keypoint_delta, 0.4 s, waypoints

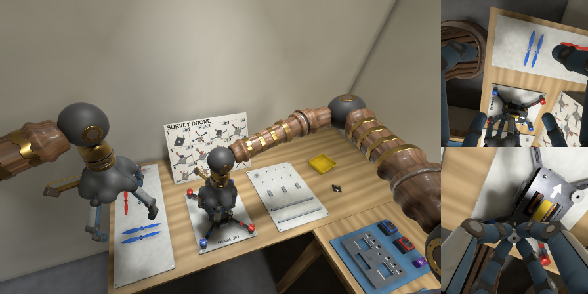R 26 733 432, 0 100 0, 100 0 4, 16, tips 0 -18 178, 17 0 179, -1 17 179, -18 0 178. L -241 532 317, 0 100 0, -97 0 23, 150, tips 0 85 179, 85 0 179, 0 -85 179, -85 0 179. Base. Camera 852, 4 68 74, 100 -6 0

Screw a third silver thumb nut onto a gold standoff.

R500530502516499501485499500t500507496i489501494m499489494r510498495 L500500500496500501504500499t500500500i500500500m500500500r500500500 B500500500
